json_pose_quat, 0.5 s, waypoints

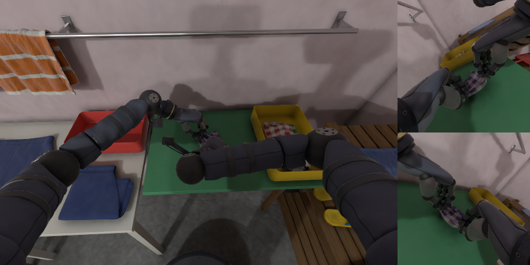R 487 -41 877, 33 -2 -94, 72 -64 27, 0, tips 16 41 123, 21 55 126, 4 55 124, -12 50 122, -27 52 110. L 561 -1 875, -15 -30 -94, -17 95 -27, 0, tips 17 -43 121, 22 -57 125, 5 -57 124, -13 -54 122, -27 -55 109. Base. Head 0 50. Camera 127 0 1417, 64 0 -77, 0 -100 0
{"right": {"position": [0.487, -0.041, 0.877], "rotation": [0.081, 0.893, 0.418, 0.147], "gripper": 0.000, "thumb": [0.016, 0.041, 0.123], "index": [0.021, 0.055, 0.126], "middle": [0.004, 0.055, 0.124], "ring": [-0.012, 0.050, 0.122], "little": [-0.027, 0.052, 0.110]}, "left": {"position": [0.561, -0.001, 0.875], "rotation": [0.086, 0.076, -0.983, 0.144], "gripper": 0.000, "thumb": [0.017, -0.043, 0.121], "index": [0.022, -0.057, 0.125], "middle": [0.005, -0.057, 0.124], "ring": [-0.013, -0.054, 0.122], "little": [-0.027, -0.055, 0.109]}, "base": [0.000, 0.000, 0.000], "head": [0.000, 0.874]}

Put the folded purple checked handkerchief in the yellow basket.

{"right": {"position": [0.506, -0.074, 0.965], "rotation": [0.047, 0.861, 0.487, 0.136], "thumb": [0.016, 0.045, 0.122], "index": [0.021, 0.051, 0.124], "middle": [0.004, 0.054, 0.124], "little": [-0.028, 0.053, 0.110]}, "left": {"position": [0.570, -0.024, 0.964], "rotation": [0.079, 0.152, -0.978, 0.118], "thumb": [0.016, -0.050, 0.118], "index": [0.021, -0.049, 0.122], "middle": [0.005, -0.054, 0.123]}, "head": [0.002, 0.874]}
